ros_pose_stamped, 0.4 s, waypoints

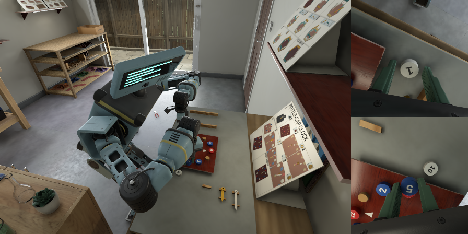R 434 -190 938, 0 -2 -100, -86 -51 1, 29. L 328 125 881, -1 1 -100, -19 98 1, 46. Base. Camera 526 -755 1606, -21 78 -59, 97 24 -3
right_pose: {position: {x: 0.4340, y: -0.1896, z: 0.9377}, orientation: {x: 0.869, y: -0.495, z: 0.003, w: 0.007}}
right_gripper: {position: 0.0292}
left_pose: {position: {x: 0.3284, y: 0.1253, z: 0.8807}, orientation: {x: 0.094, y: -0.996, z: -0.004, w: 0.005}}
left_gripper: {position: 0.0462}
base: {forward: 0.0000, left: 0.0000, turn_left: 0.000}

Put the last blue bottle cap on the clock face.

right_pose: {position: {x: 0.3929, y: -0.1530, z: 0.9406}, orientation: {x: 0.624, y: -0.781, z: 0.003, w: 0.005}}
right_gripper: {position: 0.0243}
left_pose: {position: {x: 0.3284, y: 0.1252, z: 0.8808}, orientation: {x: 0.094, y: -0.996, z: -0.004, w: 0.004}}
base: {forward: 0.0000, left: -0.0001, turn_left: 0.000}
